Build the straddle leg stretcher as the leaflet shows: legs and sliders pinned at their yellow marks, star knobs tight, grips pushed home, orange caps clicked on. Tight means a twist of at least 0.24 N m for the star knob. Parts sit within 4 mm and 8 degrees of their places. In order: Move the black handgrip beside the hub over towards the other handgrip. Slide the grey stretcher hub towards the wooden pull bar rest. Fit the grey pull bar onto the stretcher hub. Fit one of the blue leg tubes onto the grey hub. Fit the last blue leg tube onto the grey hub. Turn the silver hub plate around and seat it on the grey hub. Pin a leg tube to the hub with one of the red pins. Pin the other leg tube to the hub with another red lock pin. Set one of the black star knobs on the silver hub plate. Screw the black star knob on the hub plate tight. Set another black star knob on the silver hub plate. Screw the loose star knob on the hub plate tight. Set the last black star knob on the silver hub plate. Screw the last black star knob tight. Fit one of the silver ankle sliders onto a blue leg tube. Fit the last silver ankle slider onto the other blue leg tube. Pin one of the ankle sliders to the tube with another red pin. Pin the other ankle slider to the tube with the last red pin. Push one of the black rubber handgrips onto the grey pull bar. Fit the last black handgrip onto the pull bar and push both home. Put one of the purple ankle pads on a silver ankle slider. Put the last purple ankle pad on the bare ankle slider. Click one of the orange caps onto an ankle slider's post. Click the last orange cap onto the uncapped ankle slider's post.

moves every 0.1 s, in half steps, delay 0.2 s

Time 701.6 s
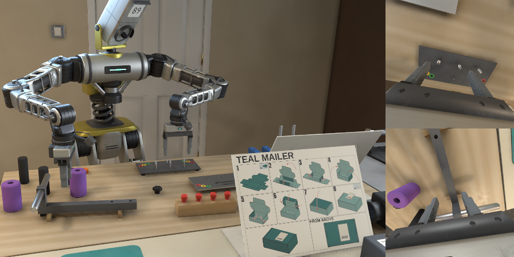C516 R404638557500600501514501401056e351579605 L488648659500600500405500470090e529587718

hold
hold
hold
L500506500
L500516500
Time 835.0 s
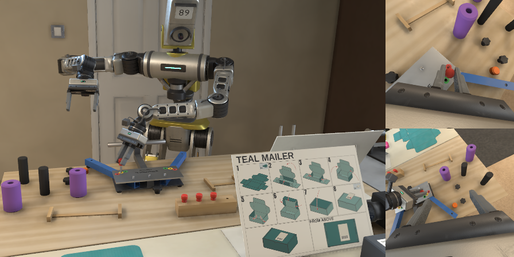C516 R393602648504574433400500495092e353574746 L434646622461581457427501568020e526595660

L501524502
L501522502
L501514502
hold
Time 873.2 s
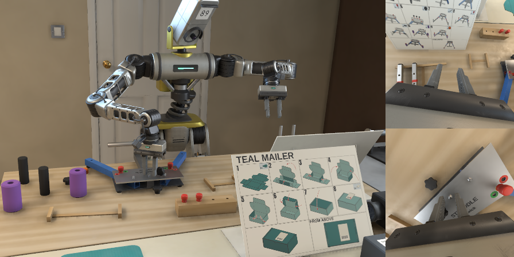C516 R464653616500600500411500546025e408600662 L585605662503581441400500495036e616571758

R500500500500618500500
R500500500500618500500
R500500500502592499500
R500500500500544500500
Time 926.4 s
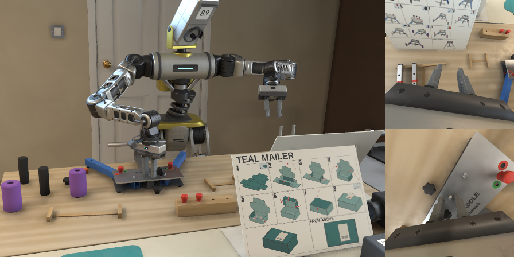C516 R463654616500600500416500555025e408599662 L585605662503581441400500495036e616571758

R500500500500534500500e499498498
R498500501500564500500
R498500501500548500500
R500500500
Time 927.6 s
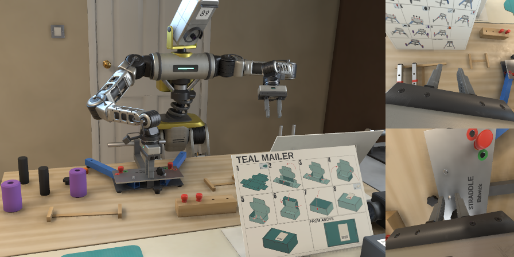C516 R463654616500600500465500594025e408601663 L585605662503581441400500495036e616571758

R501500502500534500500
R501500502500564500500
R500500500500548500500
hold
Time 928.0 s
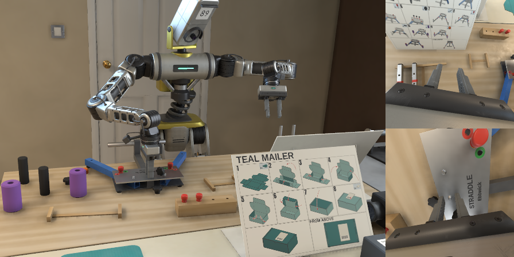C516 R463654616500600500482500598025e409602663 L585605662503581441400500495036e616571758

hold
hold
R500500500500534500500e500498500
R500500500500564500500
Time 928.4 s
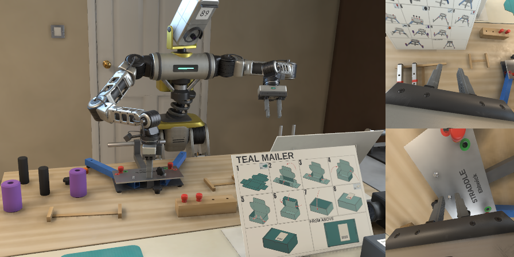C516 R463654616500600500496500600025e409603663 L585605662503581441400500495036e616571758

R500500500500548500500
R500502500500518500500
hold
hold
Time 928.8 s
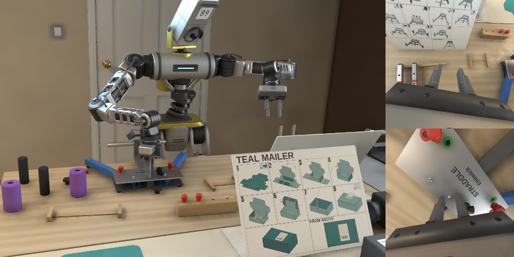C516 R463654616500600500526500597025e409603663 L585605662503581441400500495036e616571758

R500498500500518500500
R500498500500534500500
R500500500500526500500
hold
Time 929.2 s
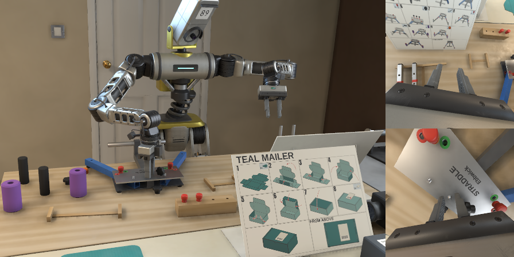C516 R463654616500600500536500593025e409604664 L585605662503581441400500495036e616571758

hold
R500492500
R501480502
R500462500500496500500
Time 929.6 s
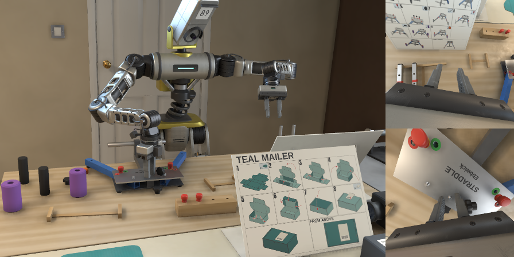C516 R463654616500600500543500590025e410604664 L585605662503581441400500495036e616571758

R500452500500488500500
R500460500500466500500
R500476500500442500500
R502484499500430500500e494480492
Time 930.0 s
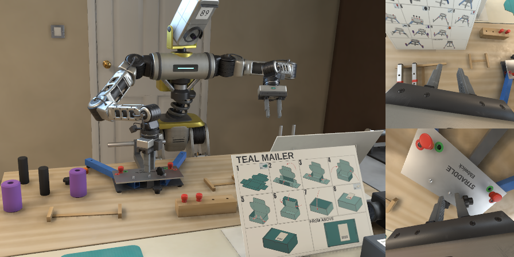C516 R463646616500600500536500593025e409601662 L585605662503581441400500495036e616571758

R503486501500430500500e494480492
R503484503500430500500
R503484503500430500504
R503486503500430500500
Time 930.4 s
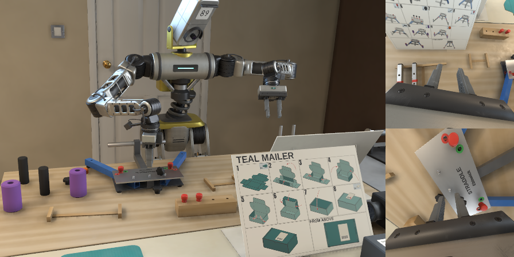C516 R464642616500600499487501599025e408597661 L585605662503581441400500495036e616571758

R506488504501428502508
R509488505501428502500
R512490508500430500511
R512494508500430500500
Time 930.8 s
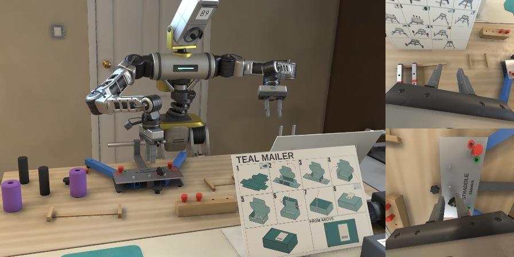C516 R465639617500600499438500578032e408595660 L585605662503581441400501495036e616571758

R512498508500430500503
R513502509502430499500e502488495
R513506509500428500503
R512506508500428500500
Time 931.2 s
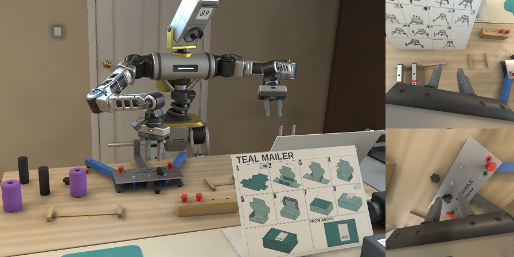C516 R468638619500600499407500536039e408593659 L585605662503581441400500495036e616571758

R512508508500430500500
R512508508500430500500
R512508508500430500500
R511508506500430500500
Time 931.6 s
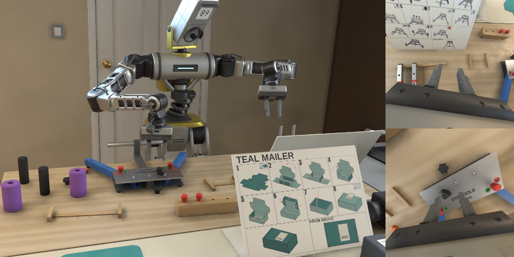C516 R470640620500600500401500484042e409592658 L585605662503581441400500495036e616571758

R511508506500430500500
R511510506500432500500
R510510507500438500500
R506506504500454500500
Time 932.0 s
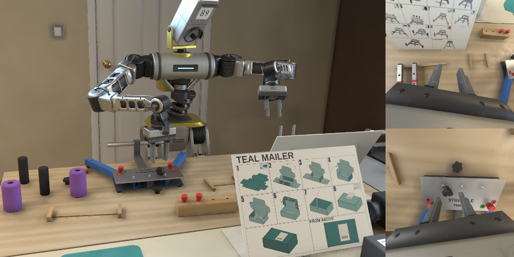C516 R473641622500600500423500436042e410592658 L585605662503581441400500495036e616571758

R503504503500470500500
R501502502500486500500
hold
R500500500
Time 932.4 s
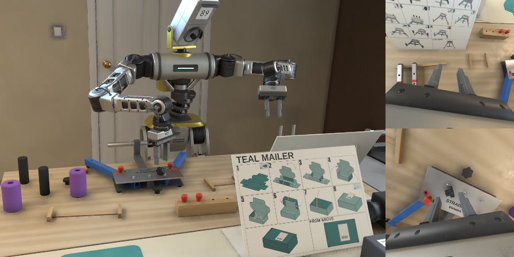C516 R474643623500600500445500417042e411592658 L585605662503581441400500495036e616571758

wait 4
R500506500
R498512501501500502500
R496524502
R498534501e499506503
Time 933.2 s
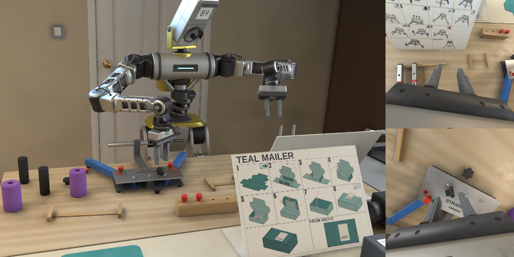C516 R474644623500600500446500416042e411593658 L585605662503581441400500495036e616571758

R498538501
R499534498
R500528500
R500518500
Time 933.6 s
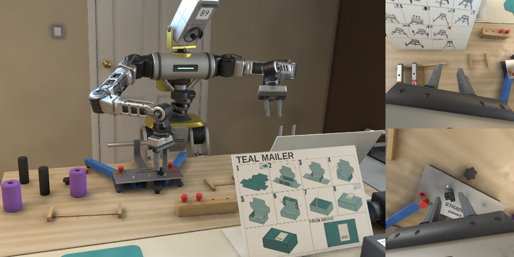C516 R473651623500600500446500416042e411595658 L585605662503581441400500495036e616571758

hold
hold
R500500500500500500496
hold
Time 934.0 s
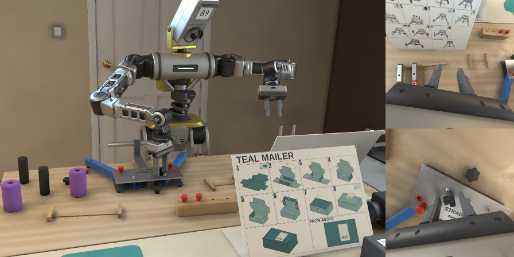C516 R473654623500600500446500416042e411596659 L585605662503581441400500495036e616571758

hold
R500500500500500500496
hold
R500500500500500500496
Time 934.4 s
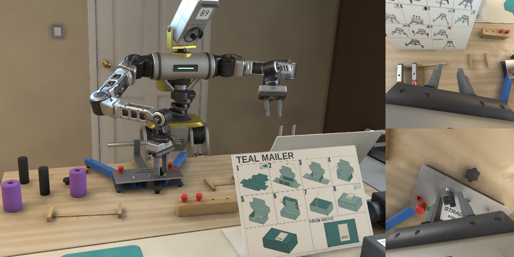C516 R473654623500600500446500416034e411596659 L585605662503581441400500495036e616571758

hold
R500500500500500500496
hold
R500500500500500500496
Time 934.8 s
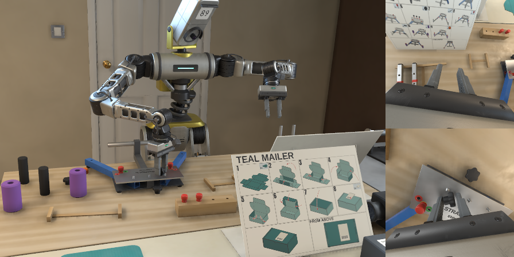C516 R473654623500600500446500416026e411596659 L585605662503581441400500495036e616571758

hold
R500500500500500500496
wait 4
R500492500
R500484500500502500500
R496484502500512500500
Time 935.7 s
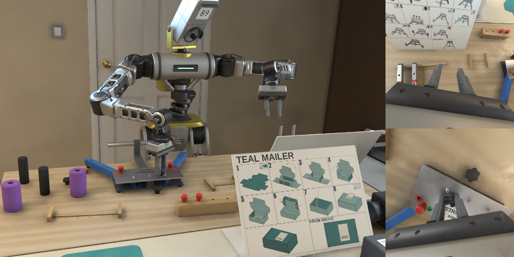C516 R473654623500600500446500416023e411596659 L585605662503581441400500495036e616571758

R491488504500522500500
R487492506500532500500
R484498507500538500500
R484500509500540500500
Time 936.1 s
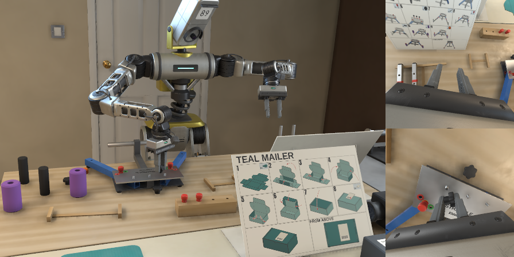C516 R472651623500600500437500423023e409595659 L585605662503581441400500495036e616571758

R484500507500540500500
R484500507500540500500
R484500507500540500500
R484500507500540500500
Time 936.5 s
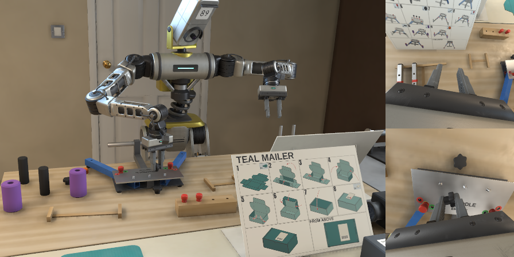C516 R469651625500600500416500445023e406596661 L585605662503581441400500495036e616571758

R484500507500540500500
R483500506500540500500e484496507
R483500506500538500500
R485500507500534500500
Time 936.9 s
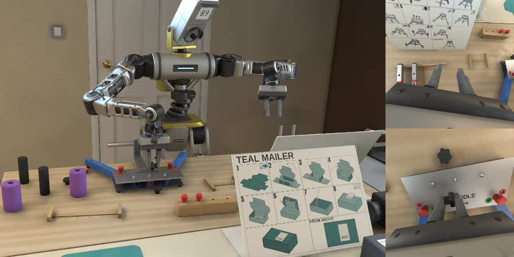C516 R465651627500600500404500473023e402596663 L585605662503581441400500495036e616571758

R487502506502530499500
R491506504500522500500
R495510502500514500500
R498512501
